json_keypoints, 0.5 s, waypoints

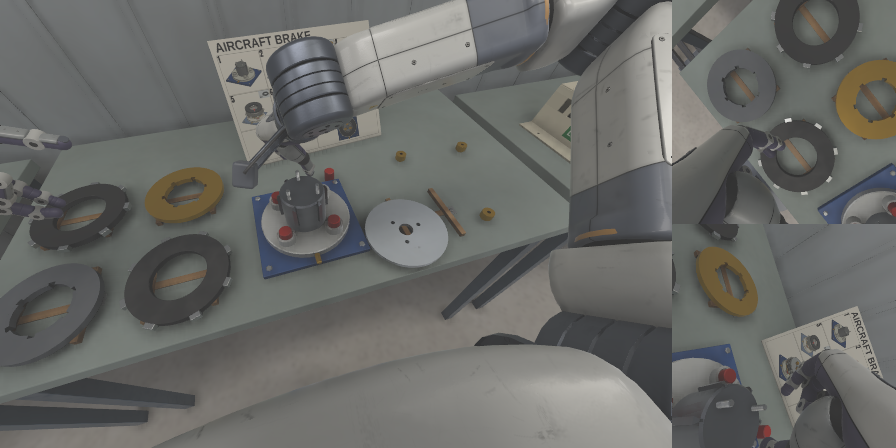R 497 -63 178, 25 -29 -93, 84 53 6, 31, tips 15 15 124, 15 78 125, 6 44 74, -10 41 63, -22 40 58. L 466 252 253, -1 -77 -64, 0 -64 77, 96, tips 15 12 123, 24 -105 124, 6 -106 125, -10 -40 66, -22 -39 60. Base. Head -17 53. Camera 121 -23 479, 58 -18 -80, -30 -95 0
{"right": {"points": [467.7, -28.3, 289.1, 475.7, -76.5, 176.6, 518.7, -49.3, 179.5], "thumb": [14.6, 14.9, 124.3], "index": [15.1, 78.3, 125.3], "middle": [6.0, 43.6, 73.7], "ring": [-10.2, 41.0, 63.3], "little": [-22.0, 40.0, 57.6]}, "left": {"points": [466.8, 344.0, 330.2, 465.8, 214.8, 297.4, 466.3, 289.4, 208.6], "thumb": [15.1, 12.3, 123.0], "index": [23.9, -105.4, 124.3], "middle": [6.0, -106.2, 125.3], "ring": [-10.2, -39.9, 66.4], "little": [-21.7, -38.7, 59.8]}, "base": [0.0, 0.0, 0.000], "head": [-0.303, 0.920]}

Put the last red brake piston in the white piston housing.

{"right": {"points": [572.7, -119.5, 253.1, 559.2, -141.1, 133.1, 605.9, -120.6, 135.0], "thumb": [14.8, 14.6, 124.3], "index": [15.1, 78.7, 125.4], "middle": [6.0, 43.7, 73.9], "ring": [-10.2, 40.0, 66.0], "little": [-20.9, 39.8, 58.9]}, "left": {"points": [467.2, 344.1, 329.8, 466.3, 215.0, 297.0, 466.7, 289.6, 208.2], "thumb": [15.1, 12.0, 123.1], "index": [23.1, -105.7, 124.2], "ring": [-10.2, -40.0, 66.4], "little": [-21.1, -38.7, 60.2]}}
